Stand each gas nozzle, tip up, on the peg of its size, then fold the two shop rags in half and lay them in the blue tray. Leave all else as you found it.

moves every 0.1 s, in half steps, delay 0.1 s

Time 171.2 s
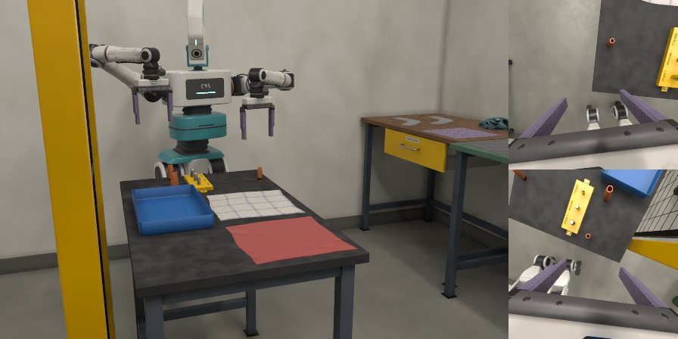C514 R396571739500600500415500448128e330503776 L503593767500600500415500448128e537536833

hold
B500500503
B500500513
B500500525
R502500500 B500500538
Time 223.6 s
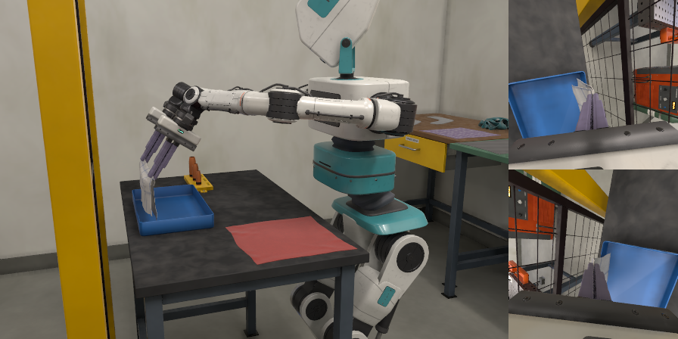C514 R403591645447583483579556525002e486548714 L421591590447583483421445475002e518536557

R492506500 L491506498
hold
hold
hold
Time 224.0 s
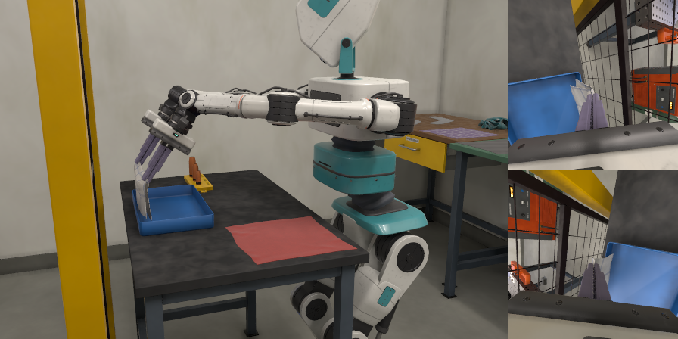C514 R400593645446582483578557525002e485549712 L418593589446582483422443475002e518537560

hold
hold
hold
hold
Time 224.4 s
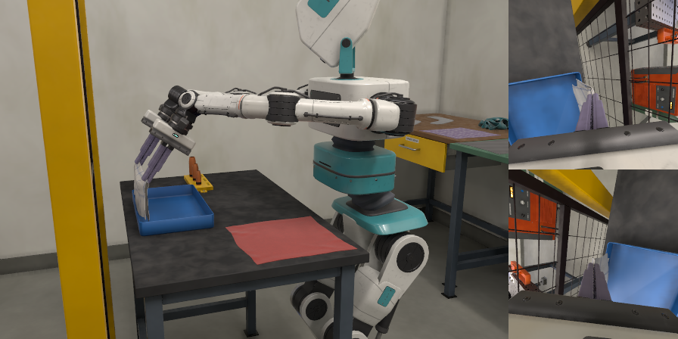C514 R400593645446582483578557525002e486549712 L418593589446582483422443475002e518538560

R516520506e507500517 L514522504
R533542511501502502500 L530544510
R544554516 L541556513
R551558516 L548556515
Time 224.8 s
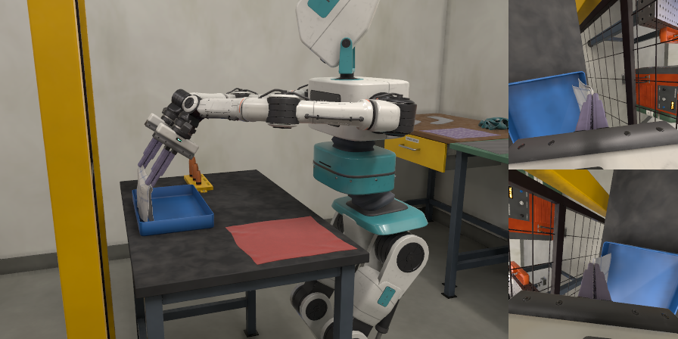C514 R403597646445582483578558524002e487550716 L421598590446582483422443476002e518539557

R555560517 L555560515500500500500
R556560519 L555558517
R556558519 L555558517
R553558517 L555558517
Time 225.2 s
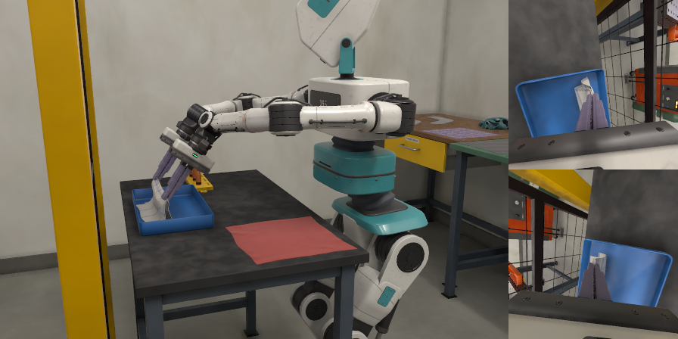C514 R415610649445582483578558524002e492554724 L433610594445582483422442475002e519543550

R551556516 L553556516
R549552517 L548552515
R541542513 L539542513
R530532510 L530532508
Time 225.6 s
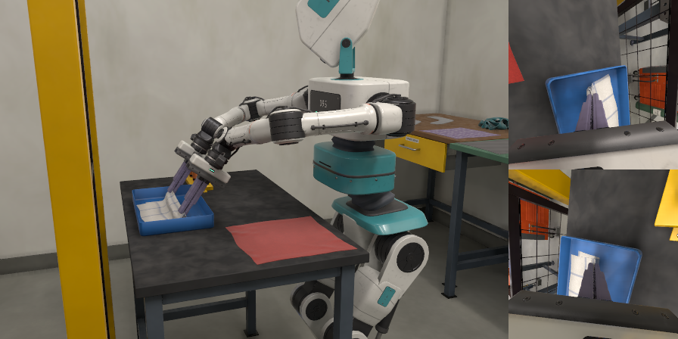C514 R426622653445582483578558524002e498558731 L444622597445582483422442475002e520548548

R516518506 L516516504
hold
hold
hold
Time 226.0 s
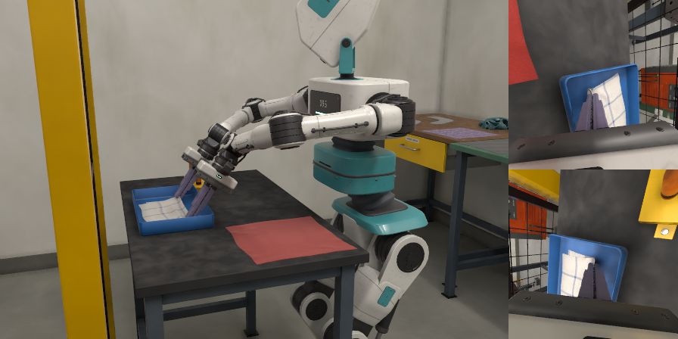C514 R431626654445582483578558524002e500559733 L448626599445582483422442475002e520550547

hold
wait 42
R500500500500500500520 L500500500500500500520
hold
hold
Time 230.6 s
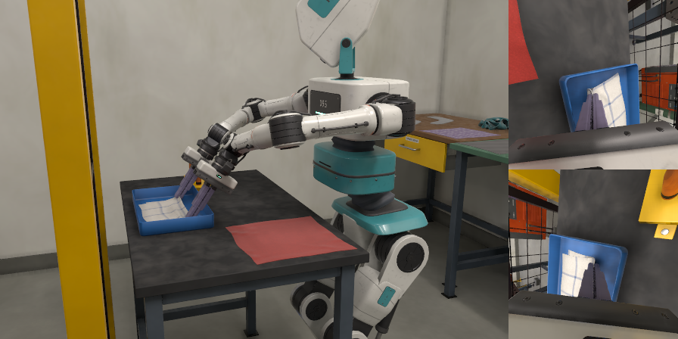C514 R431626654445582483578558524003e500559733 L448626599445582483422443475006e520550547

R500494500 L504496499
R504472499501498496500 L506474498501500496500
R510442493503500489500 L511446495503500489500
R533428478506500484500 L534428479506500484500
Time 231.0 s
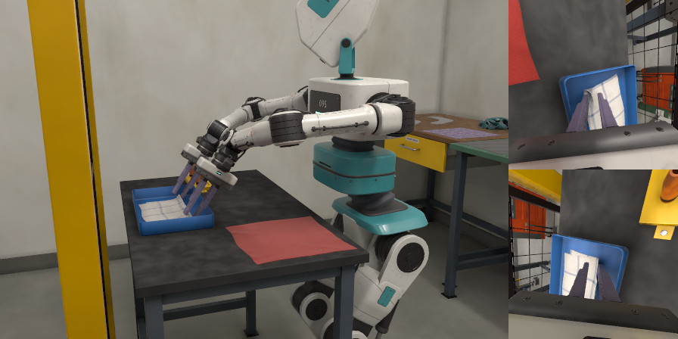C514 R431624654446582483579557525022e500558733 L448624598446583483421444475022e520549547

R557432460507498481500 L557434462506500479500
R576456446506498479500e468480462 L576456448506500479500
R586482439507500481500e465488452 L587482441505498482500
R589502436507500483500e462496443 L591500435505498482500
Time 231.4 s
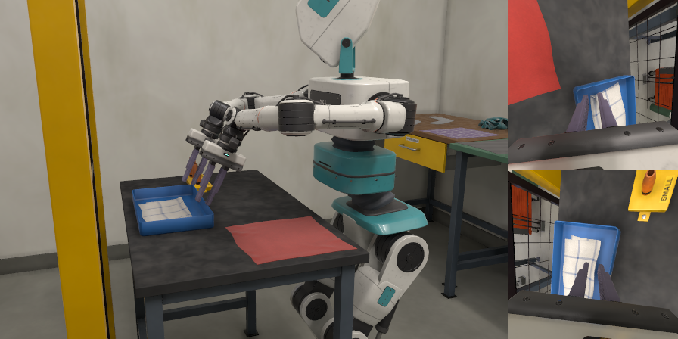C514 R444610645459590487586543527022e494553727 L462610590459590487414457473022e524540535

R591510433506500484500 L593510434505500482500
R591512433506500484500 L593514434505500482500
R589510434504498484500 L593512434506498484500
R591512435504498484500 L595514434504498484500
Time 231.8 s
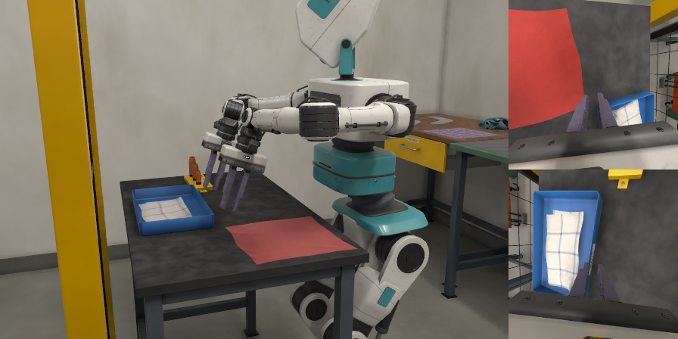C514 R464612631470595491590531529022e486553714 L482612576470595491410469471022e535540518

R591514435506500484500 L594514436503498482500e569498438
R591512433506500484500 L594514436505500482500
R589512434504498484500 L593514434506500484500
R589512436504498484500 L595516434505498482500
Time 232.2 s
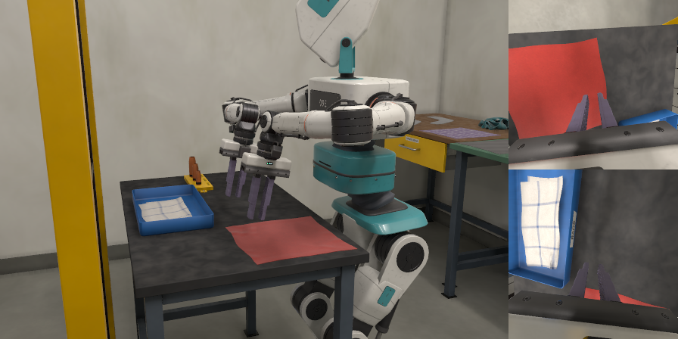C514 R484615616481598495593519531022e481555696 L502614562481598495407481469022e551540503

R589512436506500484500 L594514436503498482500
R587516436506500484500 L588516438504500484500
R582522440504498484500 L583520442504500484500
R562528456502498487500 L564528456504498484500
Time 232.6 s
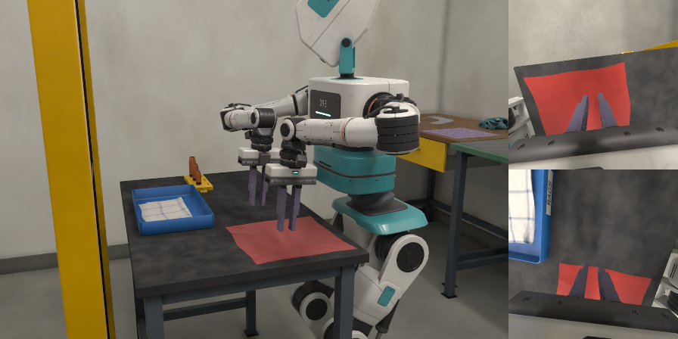C514 R503618602493600499595507532022e481559675 L522618548493600498405492469022e573543493

R540530473501500489500 L542532473502498487500
R519520486500500492500 L521522485
R507508494 L507508494499500498500
hold
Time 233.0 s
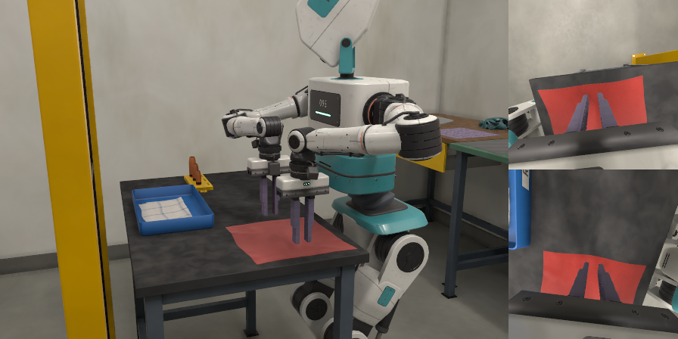C514 R511623597500600500595500532022e483563667 L530623542500600500405500468022e583545491

hold
hold
R506516500500502500533 L500516500502502499533
R512532498501506502500 L500532500502504499500
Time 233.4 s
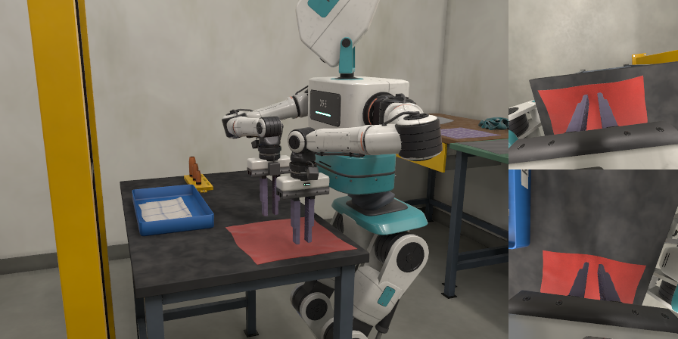C514 R511623597500600499595500532022e483564667 L530623542500600500405500468022e583545491

R512534498 L499532498500504500500e492504502
R508526498500502500500 L499524498500504500500
R502518499 L498516501
R500512500 L500512500
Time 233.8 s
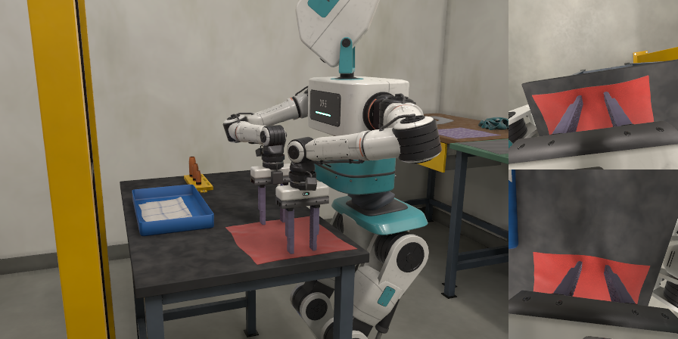C514 R513630597500600500596500530055e484567666 L530630542500600500404501471055e582546491

hold
hold
R500508500500500500496 L500506500500500500496
hold
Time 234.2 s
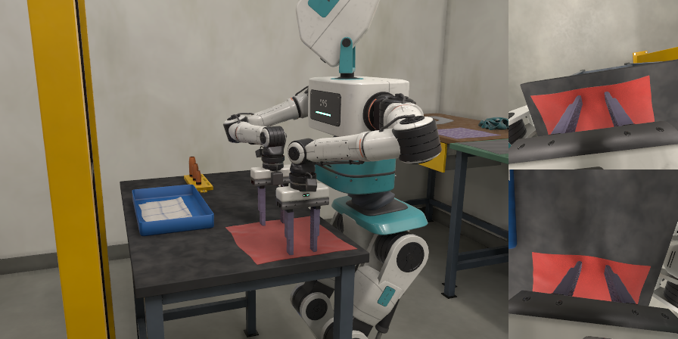C514 R513630597500600500596500530055e484567666 L530630542500600500404500471055e582547491

hold
R500506500500500500496
R498506499500500500496
R498506499500500500496 L500506500502500499496
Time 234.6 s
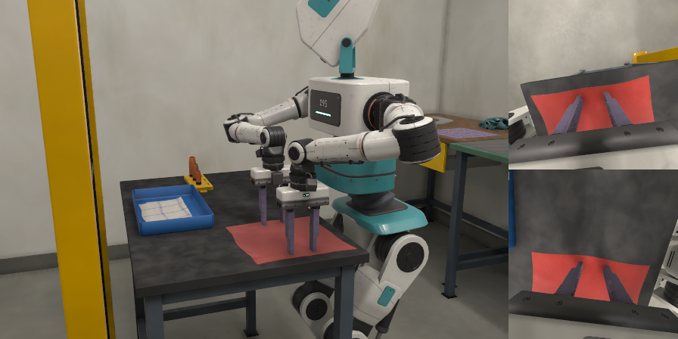C514 R513630597500600500595500530051e484567666 L530630542500600500404500471052e582547491

R498506501500500500496
R500506500500500500496 L500506500500498500496
R500506500500500500496
R498506501500500500496 L502506499501500498496
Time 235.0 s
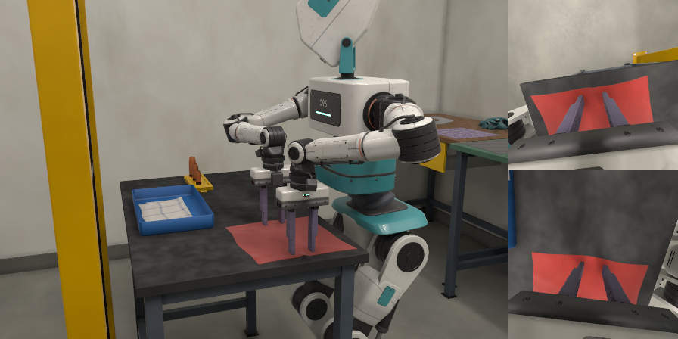C514 R513630597500600500595500530042e484567666 L529630542500600500405500470045e582547491

R498506501500500500496
R498506501500500500496 L502506499500500500496
R498506501500500500496
R498506501500500500496 L502506501501500498496
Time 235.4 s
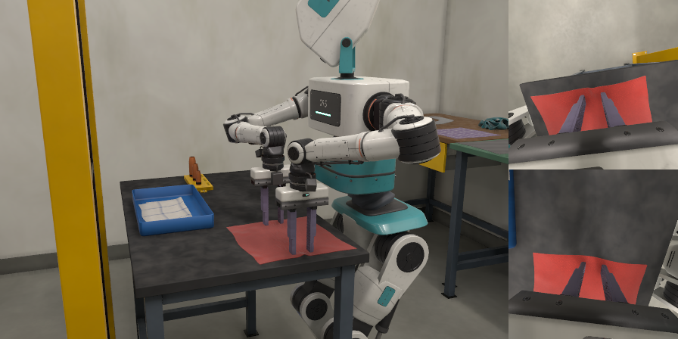C514 R513630597500600500595500530035e484567666 L529630542500600500404500471038e582547491

R498506501500500500496
R498506501500500500496 L502506499502500499496
R500506500500500500496
R500506500500500500496 L504506501500500500496
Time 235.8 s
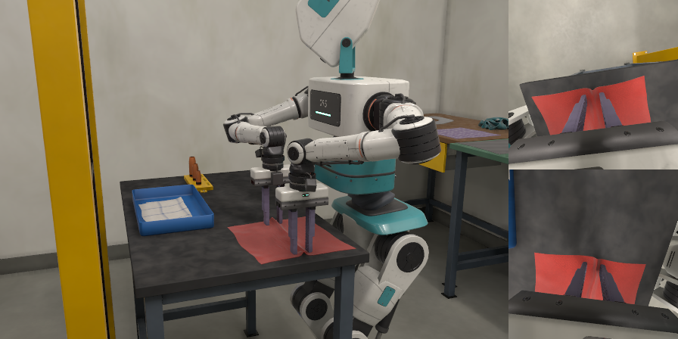C514 R513630597500600500595500530029e484567666 L529630542500600500404500471031e582547491

R498506501500500500496
R498506501500500500496 L502506499501498498496
R498506501500500500496
R498506501500500500496 L500506500500500500496
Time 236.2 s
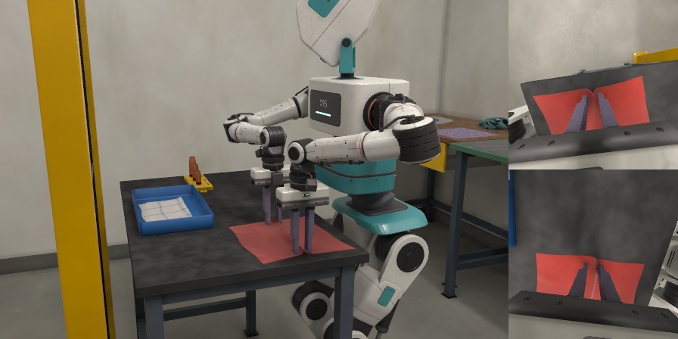C514 R513630597500600500595500530022e484567666 L529630542500600500405500470024e582547491

R498506501501502502496
R498506501501502502496 L502506501501500498496
R498506501500500500496 L502506499501500498500
R498506501500500500496 L502506499500500500496
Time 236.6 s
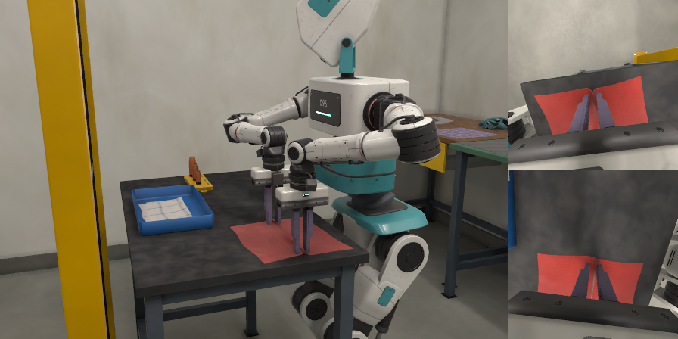C514 R513630597500600500596500530015e484567666 L529630542500600500405500470017e582547491

R498506501500500500496 L502506499500500500500
R498506501500500500496 L504506501501500498496
R496506501500500500497
R496506499501500502497 L502506499500500500497
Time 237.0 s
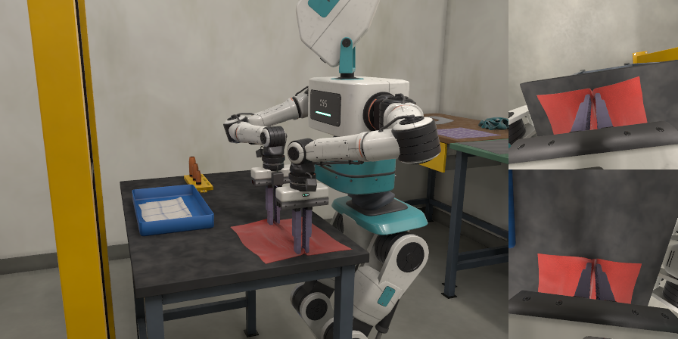C514 R513630597500600500595500530009e484567666 L529630542500600500404500470012e582547491

hold
R496508499500500500497
L502506499501500498500
L502506499501500498497
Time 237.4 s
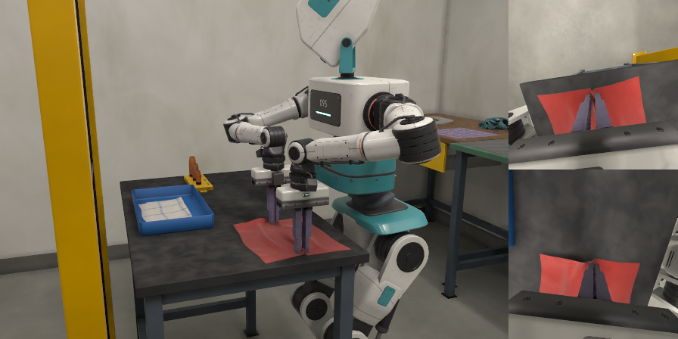C514 R514630597500600500595499530003e485567666 L529630542499600500404499470010e582547491

L502506499501500498505
L502506499499500498505
hold
hold
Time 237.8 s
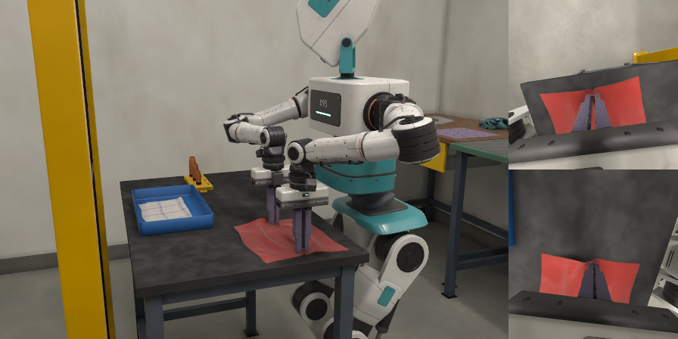C514 R514630597501600500595499530003e485567666 L529630542500600500404500471009e582547491

R494502502499502502500 L502502499502500499500
R494476502497502505500 L502476499501500502500
R494444502498502509500 L502444499498502507500
R493414504497502511500e487438491 L497414503497502509497
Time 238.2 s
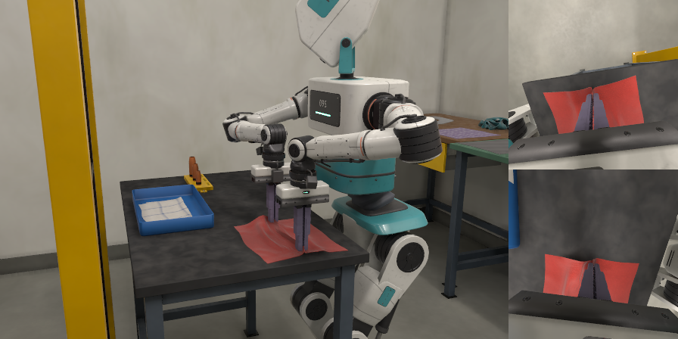C514 R513626597498600499596502529002e484566666 L529626542499600500404499471004e583546491

R490400507496502514500e484412496 L490400507495502512500
R481396512496502514500e487394504 L483398511495500512500
R474398518498502513500e491398517 L475400516495500512500e481458506
R466402525498500513500e497402530 L467402522496500514500
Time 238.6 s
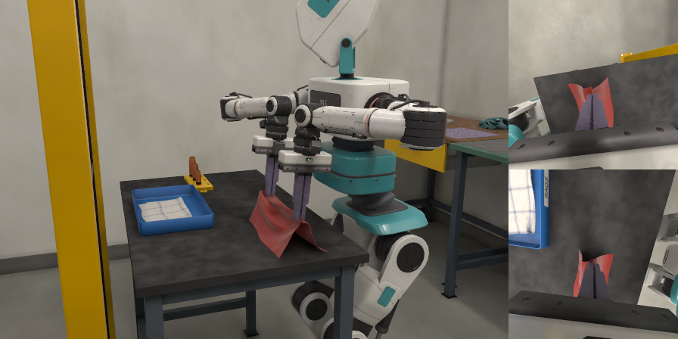C514 R510605598488599496595513527002e481549666 L527605544489599497405489472003e585540491

R457408530496500514500e501412544 L458406527496500514505
R443422540496500514500e502428564 L444422538496500514500
R429440548498500513500e505442578 L430440546496498514500
R417464556498500513500 L420462553496498514500
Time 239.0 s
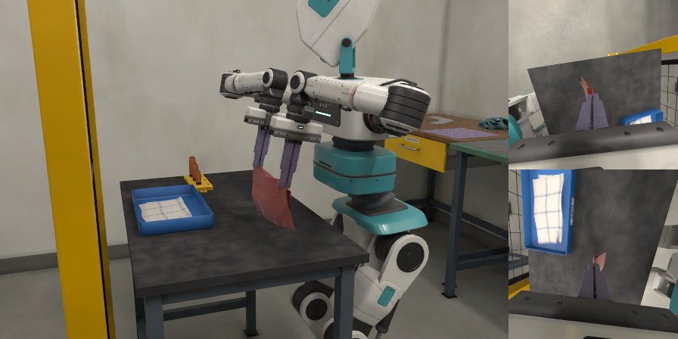C514 R501588604479597493594522527002e481530676 L518588550480598495406479472003e576530494

R412482560498500513500 L413480557496500514500
R410494561499500511500 L410494561495500512500
R408498561499500511500 L410500561497500511500
R408500563497500511500 L410502561497500511500
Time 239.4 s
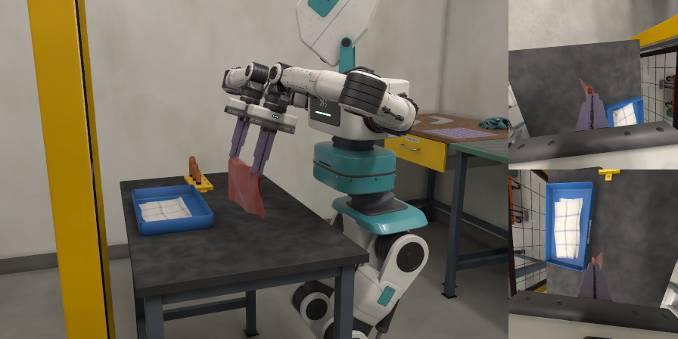C514 R480582619470595490591532527002e482528695 L498582564471595491409470473003e556524503

R410500562497500511500 L409502559497498511500
R410498562497500511500 L409504559497498511500
R410498561499500511500 L409504559497500511500
R410500561499500511500 L409502559495500512500
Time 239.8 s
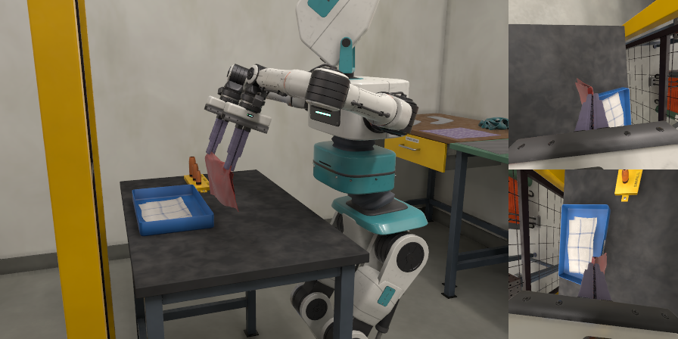C514 R460582632463592488588539526002e486533712 L478582578464593489411463472003e540523517

R410500561497500511500 L409502559495500512500
R407500559497500511500 L407504557498500513500
R405502553497500511500 L405506552498500513500
R401508540497500511500 L398512537496500514500
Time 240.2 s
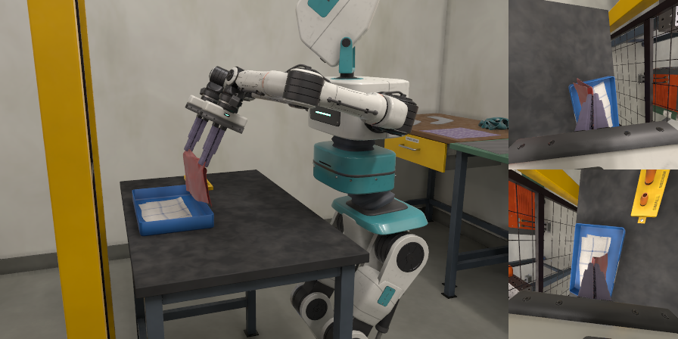C514 R443582643457589486585545526002e492537724 L461582589458590487414456473003e528523534

R398514529497500511500 L394516523495500512500
R396520508497500511500 L393524505497500511500
R397526491497502511500 L396530487497500511500
R404528479497502511500 L403532475497500511500
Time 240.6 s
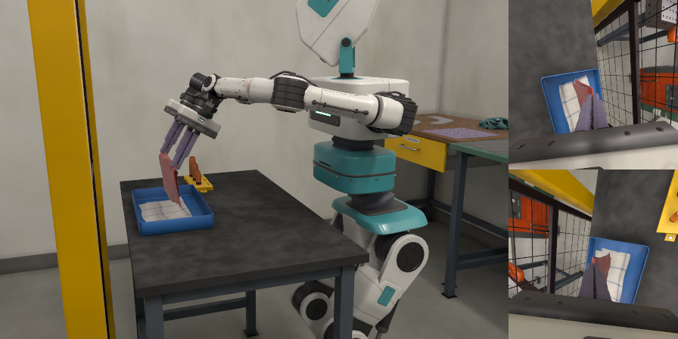C514 R418586650450585484581552525002e492540724 L437585595451586485418449474003e521527549

R415528475498500509500 L414530471497500511500
R435522478498500509500 L434526474497500509500
R455514482 L452520479
R476506490 L475510485497500503500
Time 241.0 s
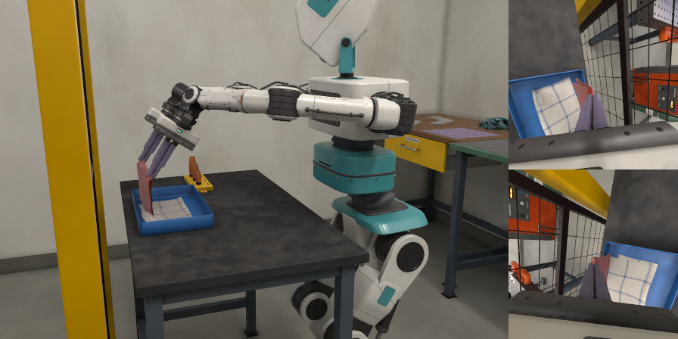C514 R403591646446582483579557524002e487543715 L421590591447583484421444474003e518534558

R492502494
L498502492
hold
hold
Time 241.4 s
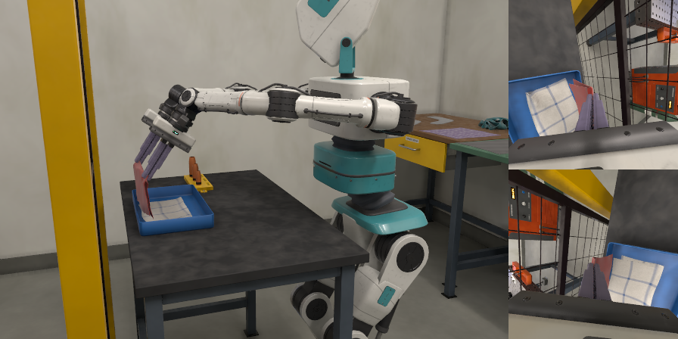C514 R400592645445582483578558524002e486544713 L418591590446582483422443475003e518535561

hold
hold
hold
hold
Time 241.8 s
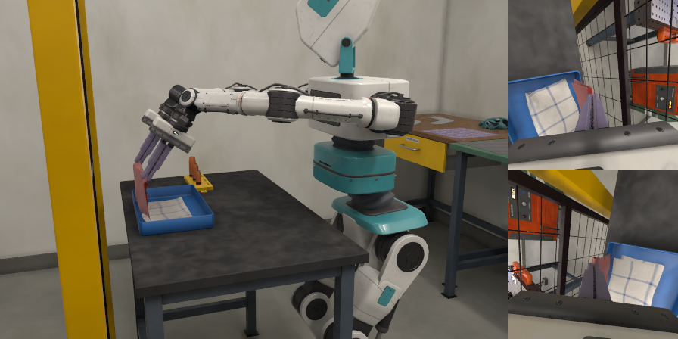C514 R400592644445582483578558524002e486544713 L418591590446582483422443475003e518536561

R518518503 L514524498
R534540509 L528546502498500501500
R545554511 L540558507
R550558514500500500500 L547562511
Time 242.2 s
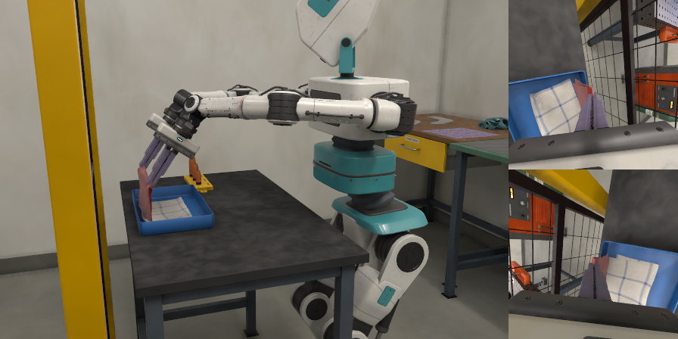C514 R405597646445581483578558524002e487546716 L422597591445582483422442476003e518537557

R555560515 L553564511
R555560517 L556562512
R555560517 L557560514
R555560517e521512529 L554560513
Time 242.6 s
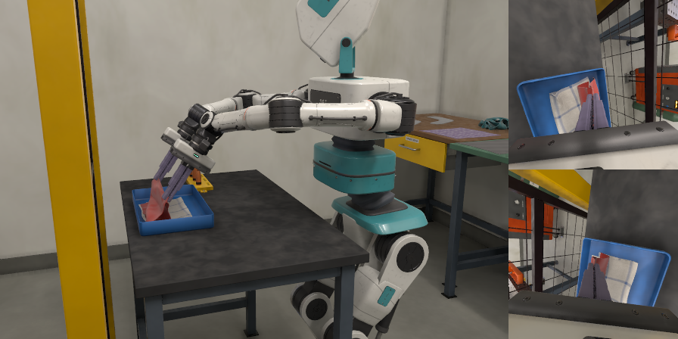C514 R416610649444581483578558524002e492550724 L433610594445582483422442476003e519541551

R553558517 L552558514e500516494
R549554517 L550556512e499512498
R542546515 L541544511e499512498
R530534510e509510508 L529534506e500516500
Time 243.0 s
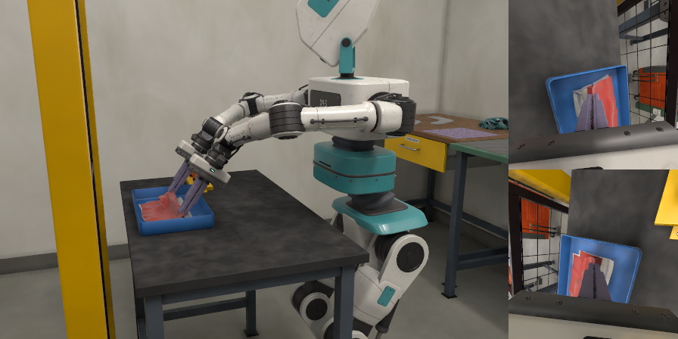C514 R427622652445581483578558524002e497553730 L444622598445582483422442476003e520544549

R516518506 L515518502
hold
hold
L501502498
